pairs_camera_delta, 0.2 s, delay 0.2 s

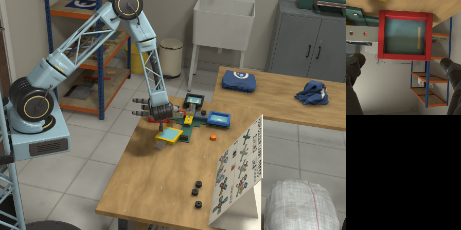R -61 -35 1997, -5 -6 100, -100 -5 -6, 135, tips 0 -80 176, 30 125 157, 0 78 178, -30 125 156. Base. Camera 1117, 7 -85 -52

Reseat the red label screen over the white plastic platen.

position x=-2 y=+1 z=+3 rotation rx=+0.0 ry=+0.1 rz=+0.0 grip=+1 thumb thumb_x=+0 thumb_y=+0 thumb_z=+0 index index_x=+0 index_y=-1 index_z=+0 middle middle_x=+0 middle_y=-1 middle_z=+0 ring ring_x=+0 ring_y=+1 ring_z=+0 | base forward=+0 left=+0 turn_left=+0.0
